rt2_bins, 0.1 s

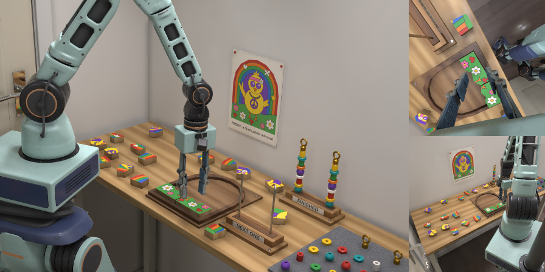R 219 -321 82, 0 1 -100, -75 66 1, 46. Base. Camera -1116 -807 848, 87 30 -39, 34 -94 4

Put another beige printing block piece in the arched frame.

0 120 118 129 129 128 97 170 128 128 128
